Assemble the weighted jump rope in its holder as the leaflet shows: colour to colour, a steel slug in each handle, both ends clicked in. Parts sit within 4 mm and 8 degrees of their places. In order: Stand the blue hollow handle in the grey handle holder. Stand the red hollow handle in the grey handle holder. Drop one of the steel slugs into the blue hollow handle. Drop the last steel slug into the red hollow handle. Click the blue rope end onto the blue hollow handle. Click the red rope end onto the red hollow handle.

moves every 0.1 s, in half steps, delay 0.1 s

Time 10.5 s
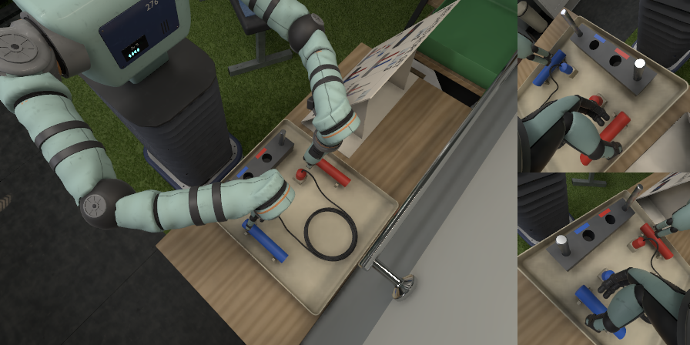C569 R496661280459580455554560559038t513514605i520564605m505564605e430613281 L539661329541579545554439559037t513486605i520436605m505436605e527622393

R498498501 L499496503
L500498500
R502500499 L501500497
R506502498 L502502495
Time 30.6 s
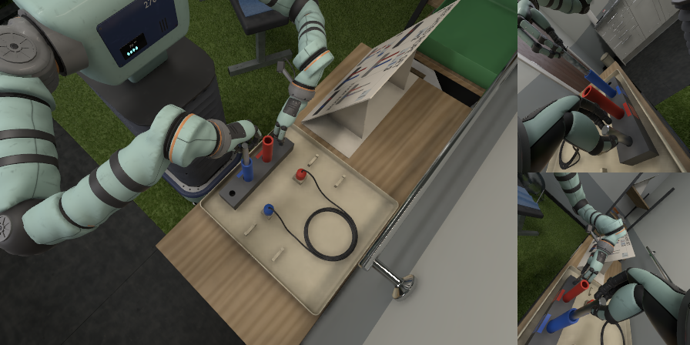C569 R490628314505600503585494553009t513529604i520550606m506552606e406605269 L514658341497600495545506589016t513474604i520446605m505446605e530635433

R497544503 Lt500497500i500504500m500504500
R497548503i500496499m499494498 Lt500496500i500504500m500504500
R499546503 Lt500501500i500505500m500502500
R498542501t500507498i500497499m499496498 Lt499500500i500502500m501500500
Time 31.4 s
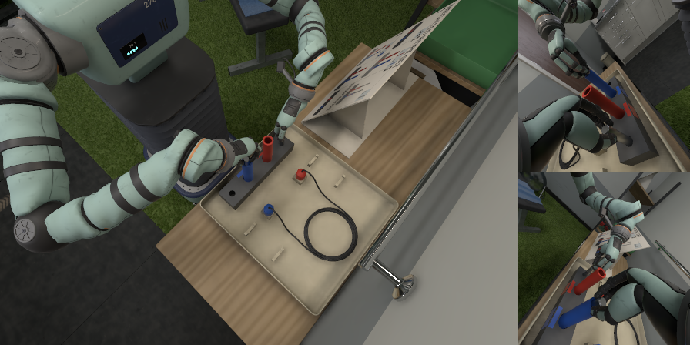C569 R490643314505600503585494553012t512528605i520550605m506553606e404615271 L514658341497600495545506589010t513472604i520450605m505449605e530635433

Rt500496500i500505500m500504500 L498484501i500503499
R498496501t500497500i500503500m500501500 L498468501t500495499
R501484497497502499500t500493500i500507500m499506500 L496444501e517474487
R507472491496506500500t500490500i500510500m500509500 L496422500e523462481
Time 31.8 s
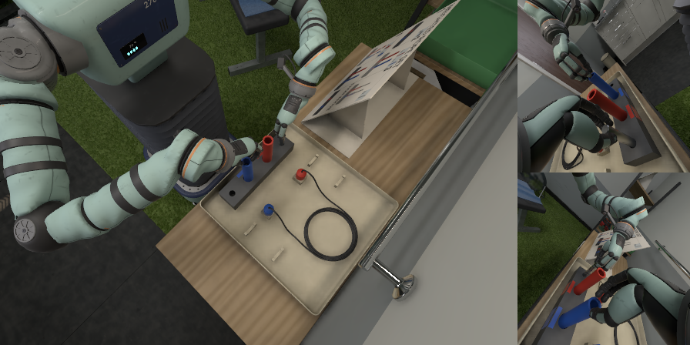C569 R490643314505600503585494553018t512524605i520554605m506556606e404615271 L514654341497600495545506589010t513472604i520450605m506449605e531633433

R520482469493508498500 L492410495t500493498m500504498
R531500447491510499500 L488406490i499503499
R535518435491512499500 L486408486t501492498
R534532433491512499500 L483412483
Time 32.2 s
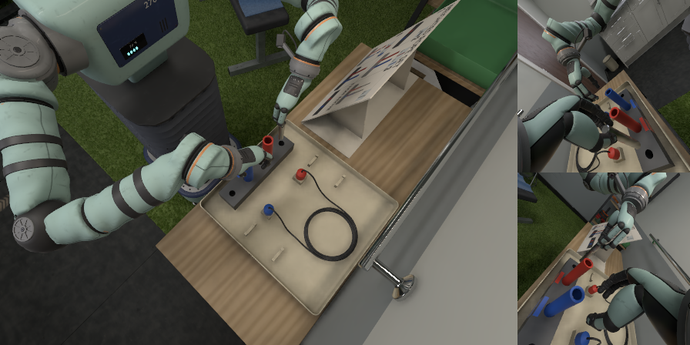C569 R497642303505600497589497546036t512515605i520564605m506564606e406613270 L512632339498600495545506589010t513472604i520450605m506449605e538619426

R530550444490512497500 L481424484
R525564458489512498500 L480440482
R517572476490510497500 L479460480e501482463
R511574489490508497500 L479476480e495496465
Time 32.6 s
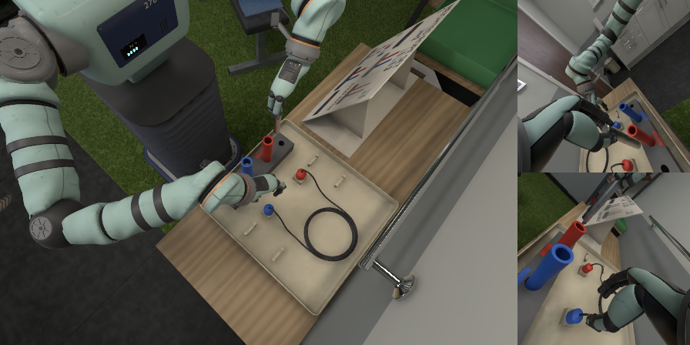C569 R502654294505599491592499540037t512515605i520564605m506564606e408617272 L509620335498600495545506589009t514472604i520450605m506449605e540611421

R507558495493508498500 L480488482e496500472
R504536499496506500500 L481496484
R500516500 L482500486
L487498488
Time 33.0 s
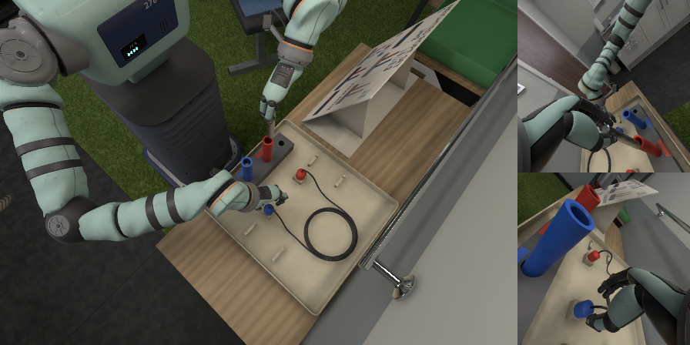C569 R504665292505599486594500535037t512515605i520564605m506564606e409624275 L504619330497600495545506589009t514472604i520450605m506449605e539610413

R497498503 L491498493
L492498497
hold
hold
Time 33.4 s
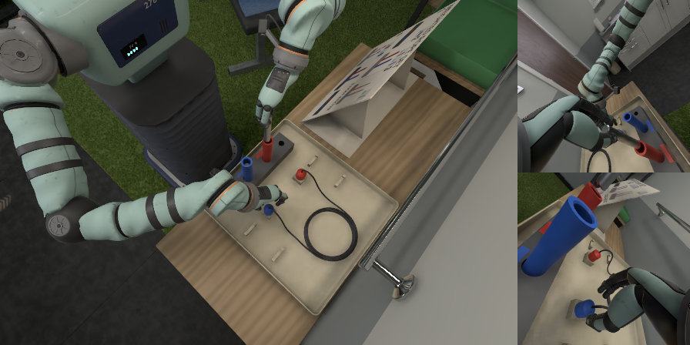C569 R504665292505599486594500535037t512515605i520564605m506564606e408624275 L503619329497600495545506589009t514472604i520450605m506449605e539610412

hold
R500506500 L501498504
R499516498 L505500507
R499528496 L502500506
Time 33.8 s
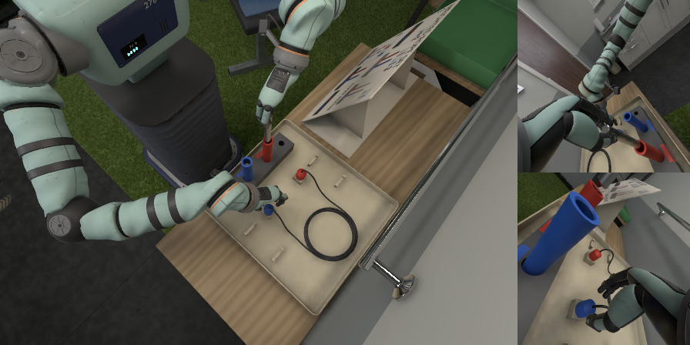C569 R504667292505599486594500535037t512515605i520564605m506564606e408625276 L504620330497600495545506589009t514472604i520450605m506449605e539610413

R499534498 L500502504
R499528498 L499504503
R499518498 L499504503
L498504501
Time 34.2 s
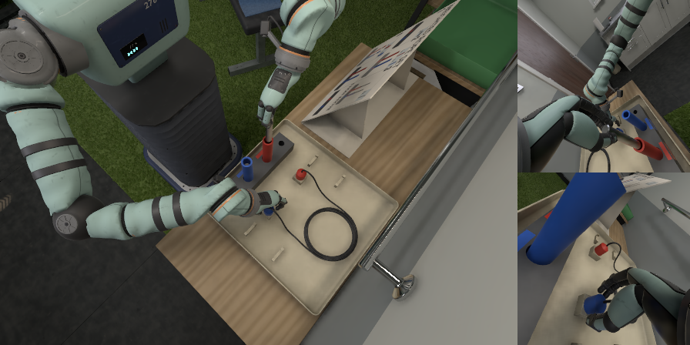C569 R504674291505599486594500535037t512515605i520564605m506564606e408628277 L504621330497600495545506589009t514472604i520450605m506449605e539611413

L498504501
L499504503
L499506503
hold
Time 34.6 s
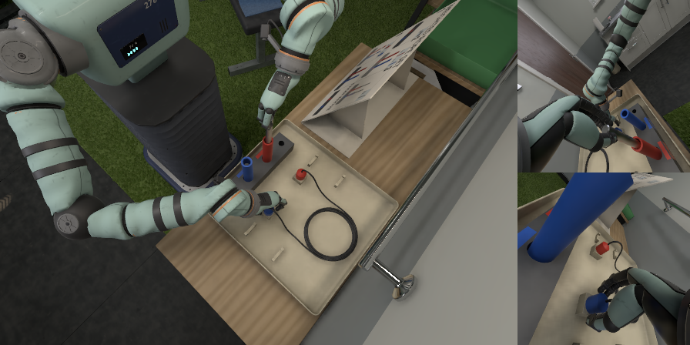C569 R504674291505599486594500535037t512515605i520564605m506564606e408629278 L504623330497600495545506589009t514472604i520450605m506449605e538612414

Lt499493497
hold
hold
hold
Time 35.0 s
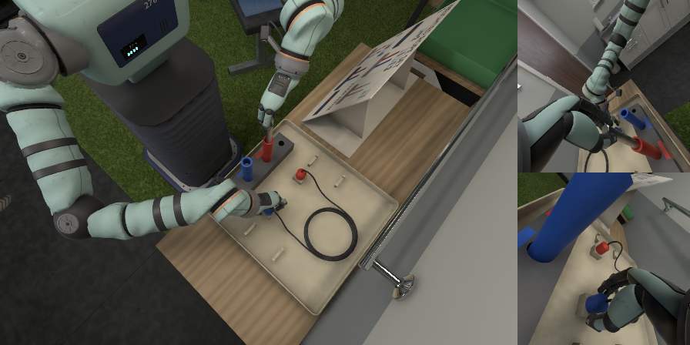C569 R504674291505599486594500535037t512515605i520564605m506564606e408629277 L504623330497600495545506589010t513472604i520450605m506449605e538613414

R498498501t500502500i500498500m500497499 L497504503
Rt500506500i500495500m500494499 L497514503
Ri500495500 L496526501
Rt500505500i500495500m500495500 L498536501
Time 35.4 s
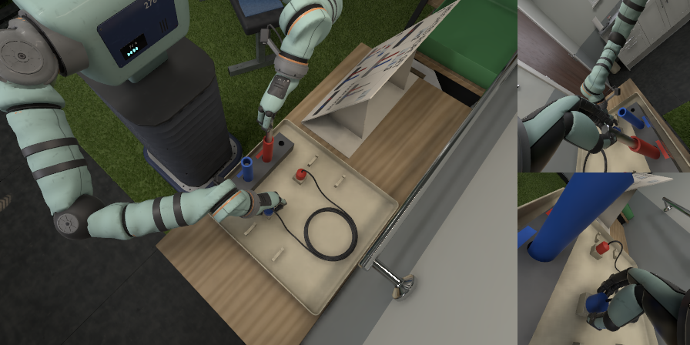C569 R504674291505599486594500535028t512519605i520560605m506560605e408629278 L504627330497600495545506589010t513472604i520450605m506449605e538615415

Rt500504500i500495500m500495500 L499544503
Rt500504500i500495500m500495500 L499548503
Rt500502500i500499500m499500500 L497546503e483542506
Rt501506498i499498499m499498499 L497542503t500494499i500502500
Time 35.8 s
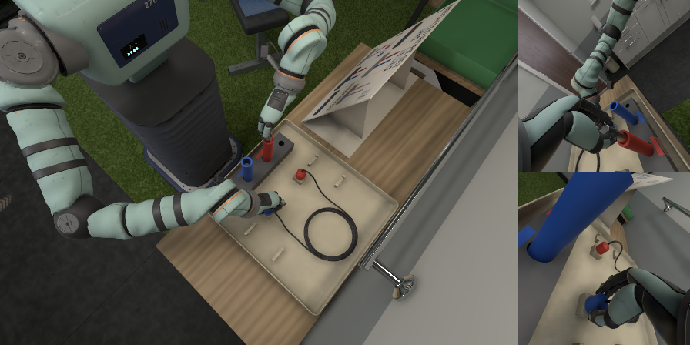C569 R504674291505599486594500535024t512521605i520557606m506557606e408629278 L504637330497600495545506589010t513472604i520450605m506449605e536621417

Rt501509498i499497499 L498530501t500498500i500501500m500501500
Rt501508498i499496499m500497499 L498516501t500501500i500499500m500499500
Rt501508498i500494499m500495499 Li500498500m500498500
L499498503t500502500i500498500m500498500
